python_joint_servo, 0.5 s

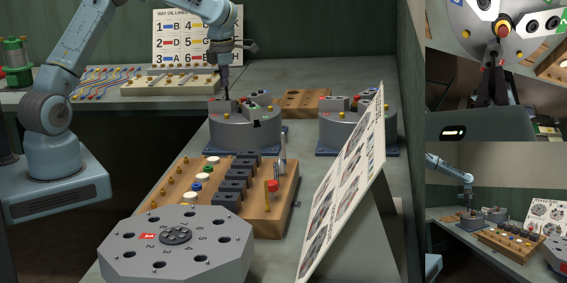R joints -27 40 -65 97 16 81 114, 547 -124 182, 0 0 -100, -10 -99 0, 7. Torso joints 458. Base. Camera -163 -1643 622, 37 86 -35, 90 -42 -9
arm.servo_j([-0.471, 0.703, -1.140, 1.695, 0.277, 1.422, 1.991])
arm.gripper.move(0.007)
torso.move(0.458)
base.move(0.000, 0.000, 0.000)

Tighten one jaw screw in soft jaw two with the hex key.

arm.servo_j([-0.481, 0.716, -1.161, 1.694, 0.284, 1.437, 2.045])
arm.gripper.move(0.000)
